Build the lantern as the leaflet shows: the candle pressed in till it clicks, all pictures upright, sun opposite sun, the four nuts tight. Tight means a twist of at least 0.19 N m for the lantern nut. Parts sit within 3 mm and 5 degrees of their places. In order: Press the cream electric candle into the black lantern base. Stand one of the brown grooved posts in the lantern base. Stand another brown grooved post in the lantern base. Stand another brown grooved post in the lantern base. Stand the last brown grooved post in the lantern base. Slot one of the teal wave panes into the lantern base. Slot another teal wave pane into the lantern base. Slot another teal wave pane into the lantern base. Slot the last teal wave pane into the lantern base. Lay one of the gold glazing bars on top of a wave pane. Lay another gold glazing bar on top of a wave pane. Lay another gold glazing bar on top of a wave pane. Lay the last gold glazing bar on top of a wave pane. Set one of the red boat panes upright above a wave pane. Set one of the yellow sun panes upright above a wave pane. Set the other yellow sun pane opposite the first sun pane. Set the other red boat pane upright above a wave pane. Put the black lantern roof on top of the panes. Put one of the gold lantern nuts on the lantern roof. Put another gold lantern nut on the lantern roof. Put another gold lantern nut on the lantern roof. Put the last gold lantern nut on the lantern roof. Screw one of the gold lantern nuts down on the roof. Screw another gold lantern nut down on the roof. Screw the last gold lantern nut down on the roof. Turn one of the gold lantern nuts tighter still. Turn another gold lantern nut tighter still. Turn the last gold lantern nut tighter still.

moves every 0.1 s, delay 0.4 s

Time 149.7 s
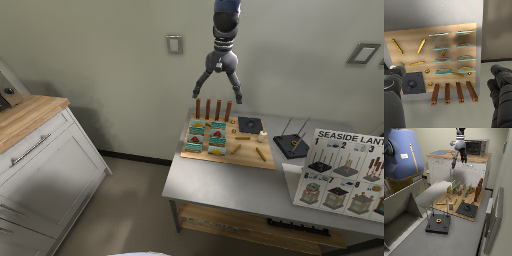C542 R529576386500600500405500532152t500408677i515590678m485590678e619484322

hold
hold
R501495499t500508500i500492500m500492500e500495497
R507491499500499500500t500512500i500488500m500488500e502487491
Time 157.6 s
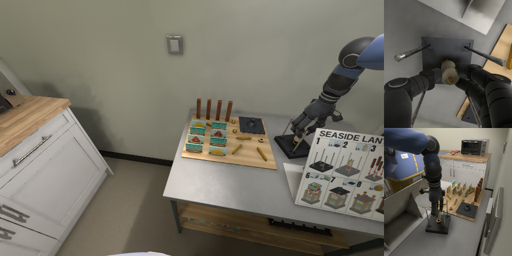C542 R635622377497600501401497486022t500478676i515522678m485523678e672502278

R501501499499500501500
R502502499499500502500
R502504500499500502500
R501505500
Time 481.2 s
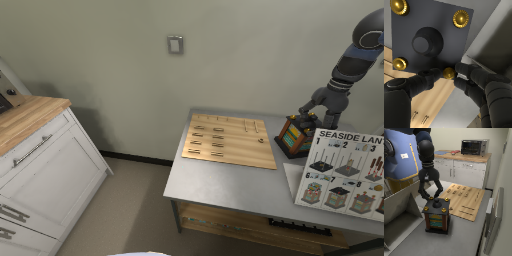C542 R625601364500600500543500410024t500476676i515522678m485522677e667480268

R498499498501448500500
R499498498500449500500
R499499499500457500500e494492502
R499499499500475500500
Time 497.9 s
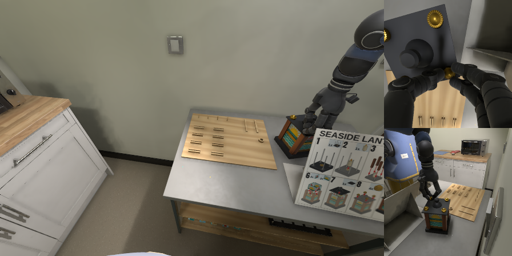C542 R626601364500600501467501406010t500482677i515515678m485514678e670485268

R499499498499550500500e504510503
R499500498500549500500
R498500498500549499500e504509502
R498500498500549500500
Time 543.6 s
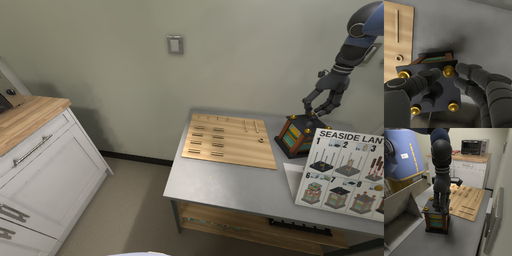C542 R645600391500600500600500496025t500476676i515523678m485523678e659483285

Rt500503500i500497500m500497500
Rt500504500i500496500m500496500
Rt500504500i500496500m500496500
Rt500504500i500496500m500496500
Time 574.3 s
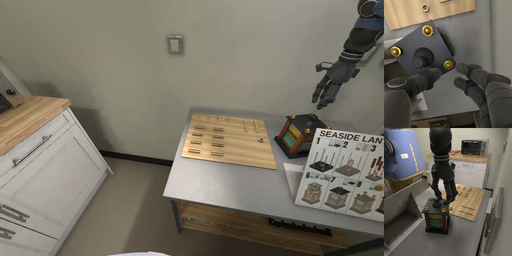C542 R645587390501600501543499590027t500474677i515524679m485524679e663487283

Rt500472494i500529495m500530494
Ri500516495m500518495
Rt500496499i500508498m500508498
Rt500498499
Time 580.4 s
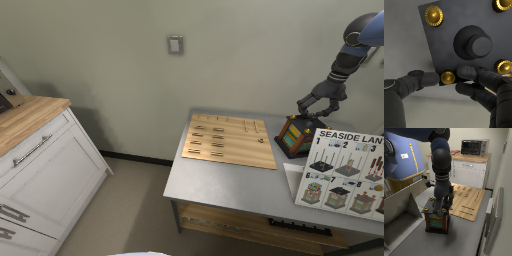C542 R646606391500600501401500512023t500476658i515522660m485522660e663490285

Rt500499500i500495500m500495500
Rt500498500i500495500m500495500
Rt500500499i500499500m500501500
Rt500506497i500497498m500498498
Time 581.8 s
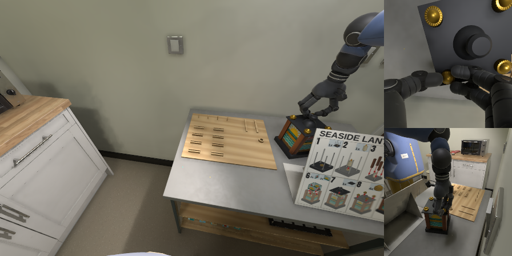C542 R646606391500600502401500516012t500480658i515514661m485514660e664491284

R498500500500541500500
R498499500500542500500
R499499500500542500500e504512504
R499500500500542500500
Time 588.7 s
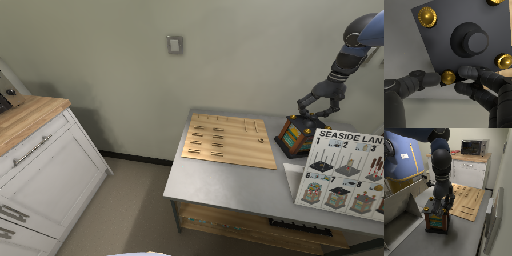C542 R646606391500600501401500513024t500477658i515525660m485522660e661487285

hold
Rt500504501i500495500m500495500
hold
Rt500499501i500495500m500495500
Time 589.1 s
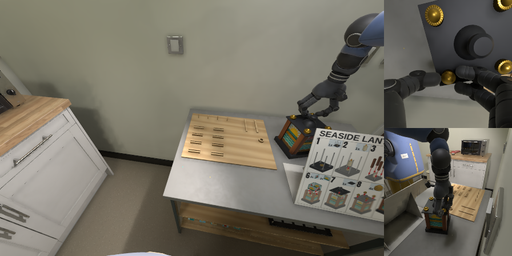C542 R646606391500600501401500512023t500477658i515522660m485522660e661487285

Rt500497500i500495500m500494500
Ri500495500m500495500
Ri500495500m500494500
Ri500498500m500494500
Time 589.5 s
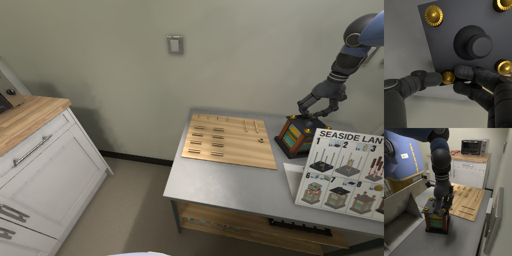C542 R646606391501600501401500512016t500479659i515518660m485518660e661487285

Rt500505498i500497498m500497498
Rt500511496i500494496m500494496
Rt500514493i500490494m500491493
Ri500489494m500490493
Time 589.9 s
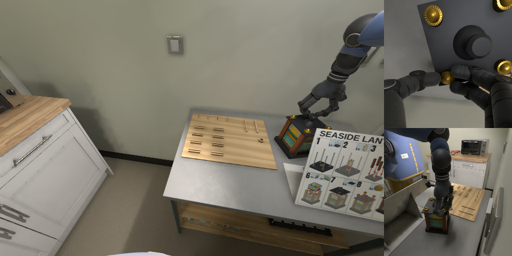C542 R646606391500600501401500512014t500476659i515513661m485513661e661487285

Rt500513493i500487493m500487492
R499499499500509500500t500513494m500487493e507514502
R499498499500525500500e512523502
R500498499500536500500
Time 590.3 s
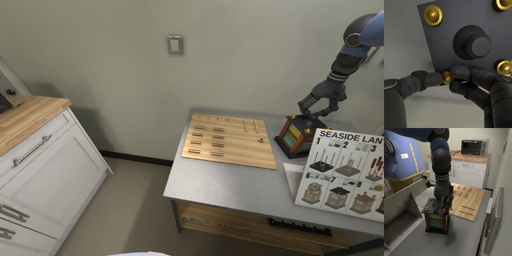C542 R646606391500600501401500512012t500479658i515514660m485513661e661487285

R499499500500541500500e506514503
R499499501500542500500m500483491e502507503
R499500501500542500500
R500500501500542500500i500493495m500481489e503511503
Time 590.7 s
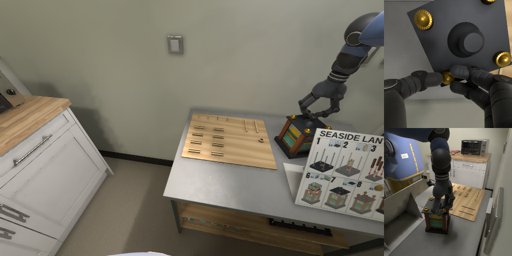C542 R646605391500600501408500540012t500480658i515512661m485516662e665493284

R501500501500542500500i500496498
R500500501500542500500
R501500501500543500500i500500499m500480488e505513503
R501500501500534501500
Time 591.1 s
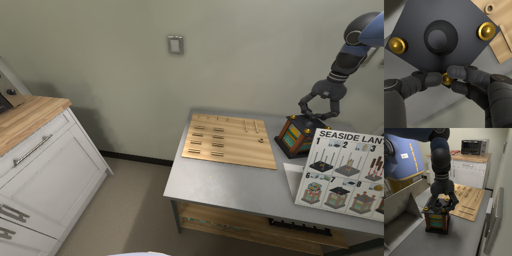C542 R646605391501600501447499585008t500480658i515506657m485516663e666495285

R501500501500518500500i500504502
Ri500506503m500479487
hold
hold
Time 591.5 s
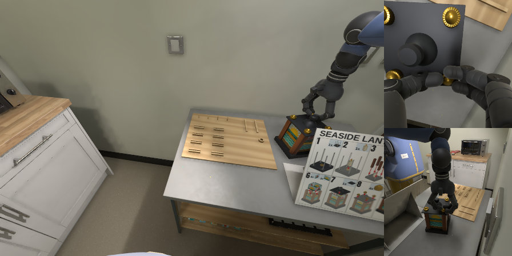C542 R646606391501600501502499600006t500481658i515501655m485518663e668499285

R501498500t500506497i500503502m500488494
R501497500t500500499i500500499m500499500
R501496500t500498500i500502500m500501500
R501494500t500497500i500504500m500503500
R500490499t500496500i500505501m500505500e497494500
R498486499500499500500t500491501i500517503m500509499e493487500
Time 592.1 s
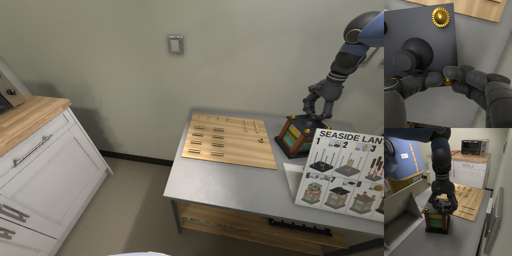C542 R645605391501600501503499600007t500480658i515501655m485518663e668499285

R496478498500492500500t500495500i500518503m500506498e490478498
R495473496500484500500t500499500i500515503m500503498e490477497
R494474494500471500500i500508502m500500498e492480494
R493481491500459500500e494484494
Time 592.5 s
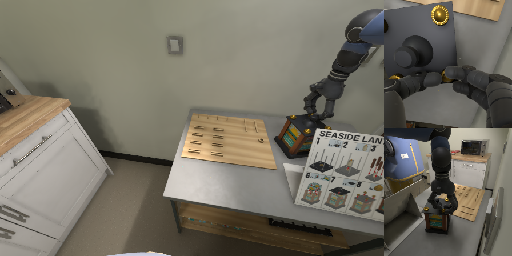C542 R646602391501600501503499600018t500475658i515508656m485522663e666496284

R492487489499451500500i500502501e494484494
R491488489499449500500e496487494
R491490489500450500500e499493494
R491492490500452500500e499493495
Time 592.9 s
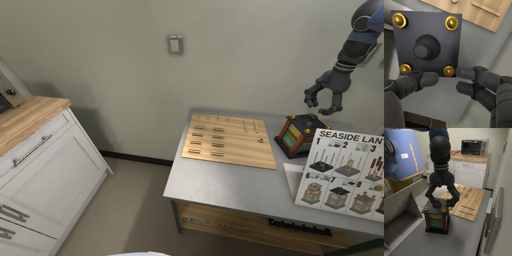C542 R644594389501600501473499596028t500474658i515523659m485525661e663486281

R491493490500452500500e496490495
R491494489499450500500e494487495
R491494489500448499500e494487495
R490494489500448500500e494486494
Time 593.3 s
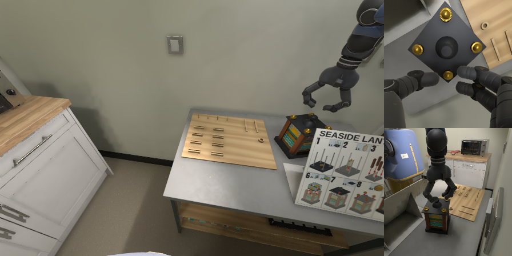C542 R641590385500600501416500554028t500474658i515524660m485525660e662481277

R490495489500448500500e493487494
R491497488499448500500e493487495
R491497488500448500500e493487495
R490498489500447500500e493487494
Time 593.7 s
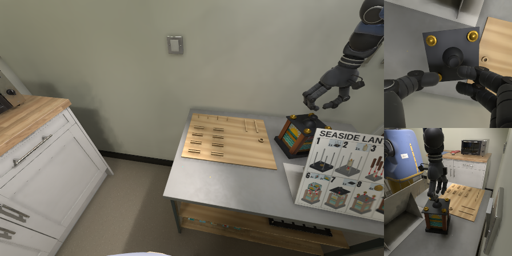C542 R637588380500600501403501474028t500474658i515524660m485525660e659474274

R491499489500447500500e492488495
R491499489500447500500e492488495
R491500489500448500500e492488495
R491501488500448500500e492489496
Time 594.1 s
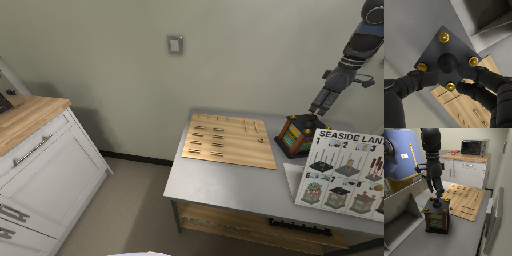C542 R635588376500600501440501420028t500474658i515524660m485525660e656468271

R491502488500448500500e494492496
R490504488500447500500e499497497
R491507489500447500500e503502498
R491509489500448500500e506505499
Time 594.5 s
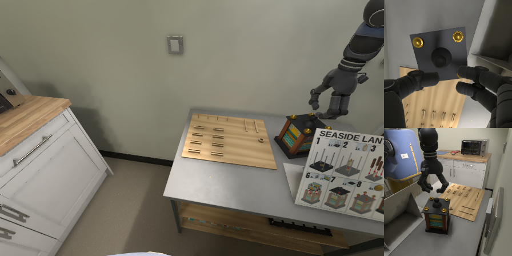C542 R631588372500600501513501401028t500474658i515524660m485525660e652461268

R491513490500453500500e514515501
R491517491500459500500e524528503
R495518493500471500500e528535504
R497516496500484500500e523532505
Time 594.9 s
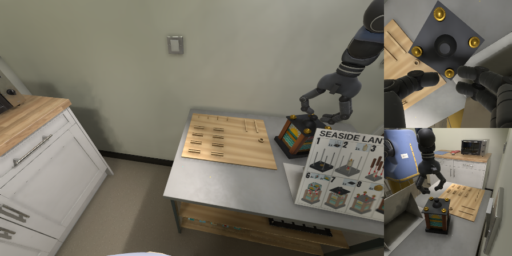C542 R628591367501600501578500438028t500474658i515524660m485525660e652460266

R497509498500494500500e514522504
R497503499
R498498499500500500500
hold
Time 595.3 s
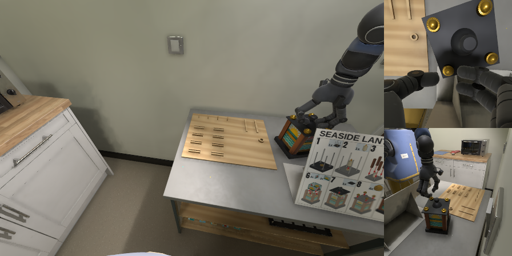C542 R626598364500600501599500485028t500474658i515524660m485525660e661472267

hold
R499503500
R499509500e508514505
R499512500e511520506
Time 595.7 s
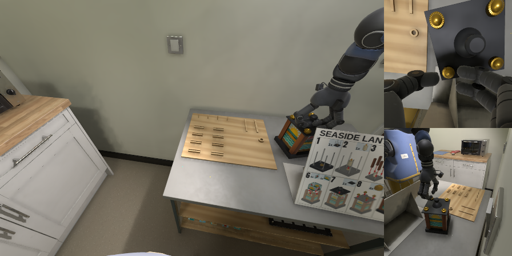C542 R625600364500600501599500488028t500474658i515524660m485525660e663473267

R499513499e511520506
R499509499e508514504
Re504508503
hold
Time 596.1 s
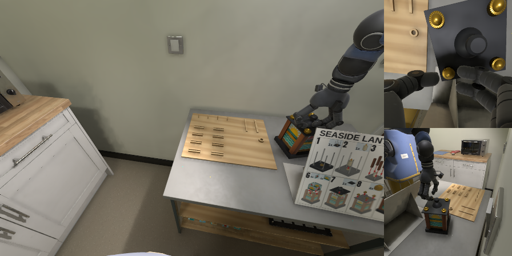C542 R625603364500600501599500488028t500474658i515524660m485525660e665478269

R498498499
Rt500502500i500498500m500498500
Rt500505500i500495500m500495500
Rm500495500
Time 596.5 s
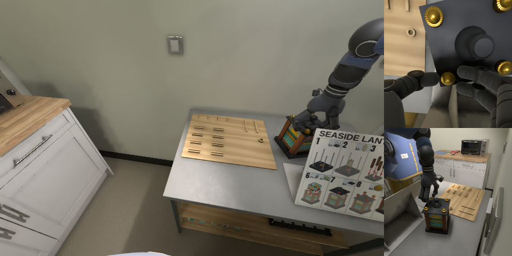C542 R625606364500600501599500487028t500474658i515524660m485525660e666481269

Rt500504500i500495500m500495500
Ri500495500m500495500
Rt500498500i500495500m500495500
Ri500495500m500495500
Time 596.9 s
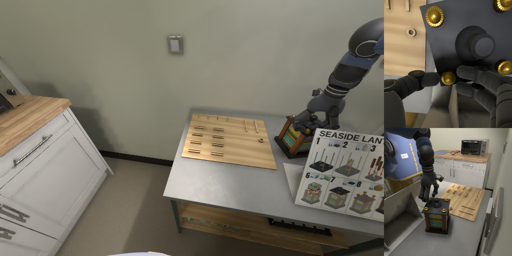C542 R625606364500600501599500487022t500477658i515521660m485522660e667481269

Ri500495500m500495500
Ri500498500m500500499
Rt500505498i500498498m500497498
Rt500510496i500494496m500494496
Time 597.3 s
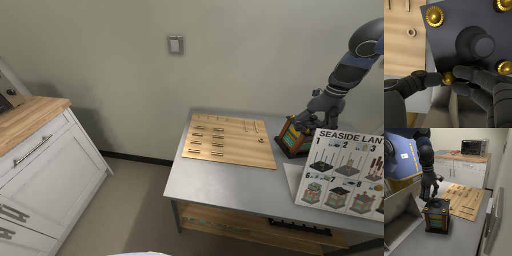C542 R625606364500600501599500487015t500478658i515516660m485516660e667481269

Rt500513494i500490495m500490495
Ri500490494m500489494
Rt500512494i500488494m500488494
hold
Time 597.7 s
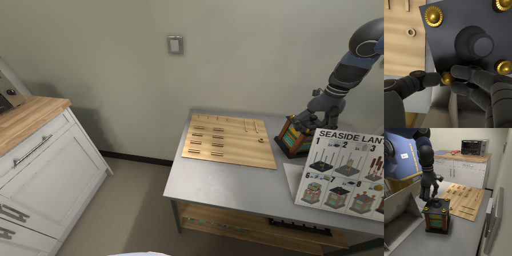C542 R625606364500600501599500487013t500479658i515514660m485515660e666481269

R498499500500512500500e510518501
R498499500500528500500
R499499499500538500500
R499499499500541500500
R498499500500542500500
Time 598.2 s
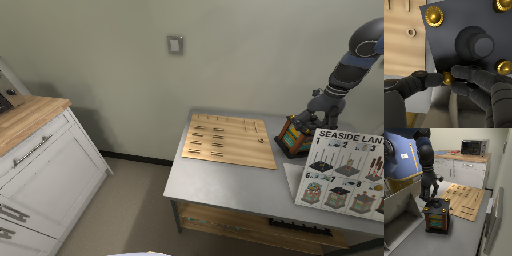C542 R625606364500600501598500482012t500481658i515514661m485516661e668483270

R498499499500542500500
R498500499500542501500m500485492
R498500498500541501500e504506500
R497500498500541500500t500511495i500494496m500483491e500500501
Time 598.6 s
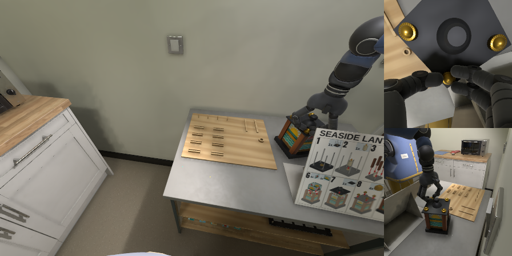C542 R625606364500600501574500432012t500481658i515513661m485517661e671488269

R497500498499541499500i500499500m500483491
R497500498500530500500
R496500499500514500500
Ri500501501m500481489
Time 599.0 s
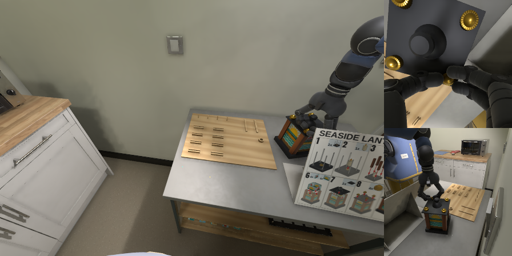C542 R626606364500600501516501401008t500481657i515506657m485518662e672490269

hold
Rt500509495i500502501m500484491
R496500498t500504498i500501500m500492496
R496499498t500499500m500501500
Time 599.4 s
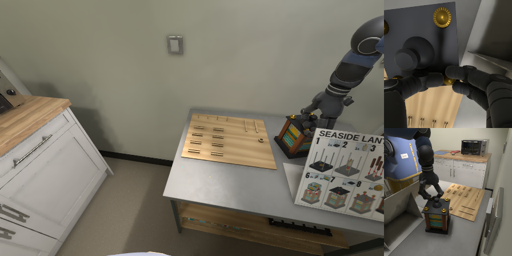C542 R626606365499600501497501400008t500482657i515505657m485519662e672492269

R496499498500486500500t500498500i500502500m500502500e498498501
R495499498500466500500t500497500i500504500m500503500e496494501
R495499499500453499500t500496500i500505500m500505500e495492502
R496498499500449499500t500495501i500513502m500503499e495492502
R496499499500448500500t500498501i500515503m500501499e495492501
R496499498500448500500t500500501i500516504e496492500
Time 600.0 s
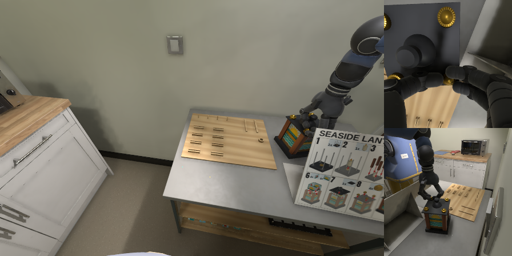C542 R626606364500600501527501404012t500479657i515507656m485521662e672490269

R499499498501448500500i500509502m500499499e495492500
R499499499501449500500i500501501
R500500499500464500500i500497500
R499499500500484500500
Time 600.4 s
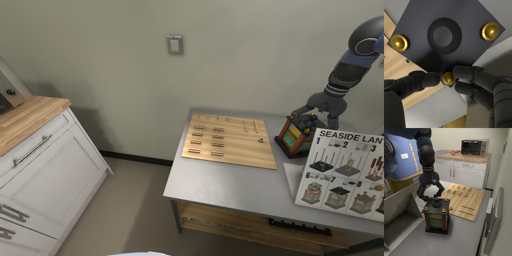C542 R625606364500600500580500440023t500476658i515522659m485523661e669485270

hold
hold
hold
hold
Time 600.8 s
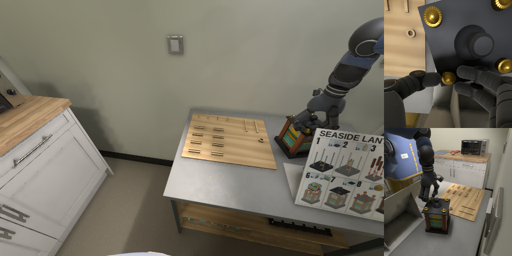C542 R625606364500600501599500488023t500477658i515522660m485522660e668483270

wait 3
Rt500504500i500495500m500495499
hold
Ri500495500m500495500
Rt500498500i500495500m500495500
R500499499i500495500m500495500
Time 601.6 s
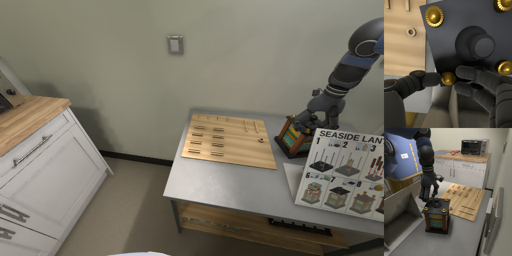C542 R625606364500600501599500488021t500478658i515521660m485521660e668483270

Ri500495500m500501500
Rt500504499i500499499m500498499
Rt500510496i500497497m500495497
Ri500495496m500493496
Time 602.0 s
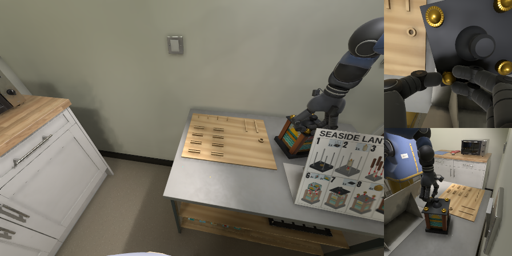C542 R626606364500600501599500488015t500478659i515515660m485516660e668483269

Ri500495497m500493497
Rt500508496i500494497m500492496
Rt500510495i500493496m500491495
R499499500500505500500t500511494i500492495m500490494e505509501
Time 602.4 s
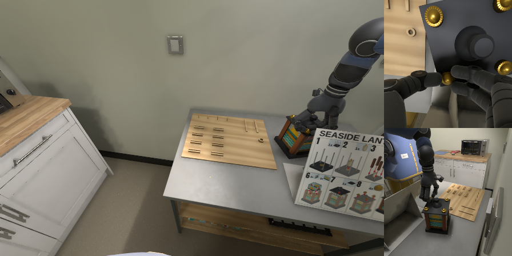C542 R625606364500600501599500488013t500480658i515514660m485516660e668483269

R499499500500520500500t500512494i500491495m500489494e512521501
R499499500500534500500
R499499499500540500500t500512494i500491495m500486493
R498499498500541500500i500493497
R498500498500541500500t500513494i500496500m500484492e504507500
R498500498500541500500e500502501
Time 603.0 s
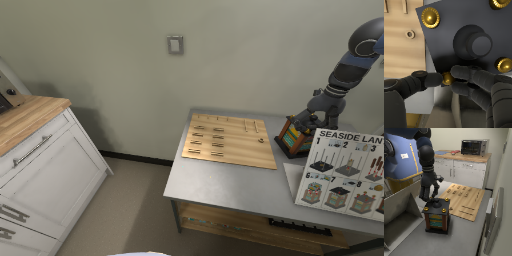C542 R626606364500600501593500463012t500480658i515511658m485518660e671488270

R498501497500542500500
R498501497500542500500i500501500m500481489e504508500
R498501497500542500500i500504501
R497500498500537499500
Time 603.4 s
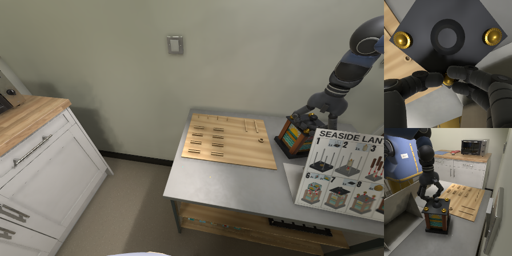C542 R626606365500600501563501422009t500481657i515506657m485519662e672490269

R498500498500522500500t500513494i500504504m500479489
R497500497500508500500
Ri500505504m500477487
hold
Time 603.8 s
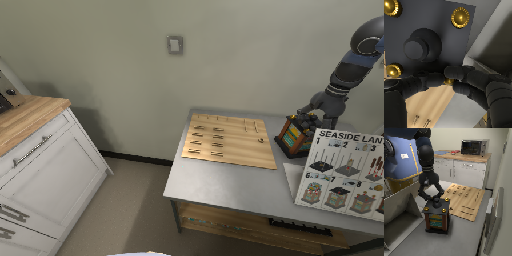C542 R626606365499600501509501400006t500483657i515503655m485519662e673493269

Rt500508496i500504502m500484492
R497499498t500502499i500501500m500496498
R496498498t500499500m500501500
R496497498t500497500i500503500m500503500
